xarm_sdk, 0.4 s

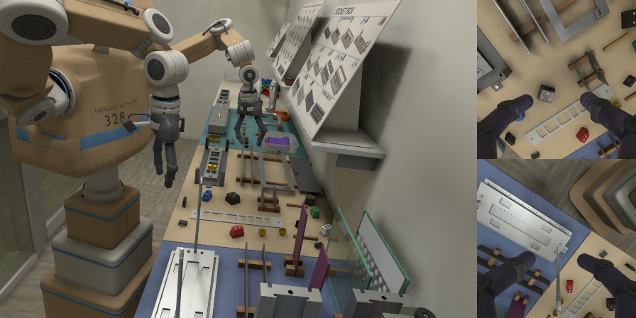R 347 -237 280, 0 0 -100, -71 71 0, 44, tips 0 -31 146, 0 30 146. L 437 252 218, 17 -2 -99, 96 -24 16, 50, tips 0 34 146, 0 -33 147. Base. Camera 645 -829 627, -20 89 -40, 96 27 12
right.set_servo_cartesian([346.5, -237.2, 280.4, -179.9, 0.3, -135.0])
right.set_gripper_position(298)
right.move_thumb(0.0, -30.6, 146.0)
right.move_index(0.0, 30.2, 146.3)
left.set_servo_cartesian([436.5, 252.5, 217.8, 170.5, -1.4, 76.1])
left.set_gripper_position(338)
left.move_thumb(0.0, 33.7, 146.2)
left.move_index(0.0, -33.0, 146.9)
base.move(0.0, 0.0, 0.0)

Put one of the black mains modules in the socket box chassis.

right.set_servo_cartesian([346.7, -237.2, 280.3, -179.9, 0.2, -135.0])
right.set_gripper_position(300)
right.move_thumb(0.0, -31.1, 145.9)
right.move_index(0.0, 30.6, 146.3)
left.set_servo_cartesian([488.9, 263.1, 181.6, 162.4, 5.8, 101.6])
left.set_gripper_position(339)
left.move_thumb(0.0, 33.9, 146.2)
left.move_index(0.0, -33.3, 146.9)
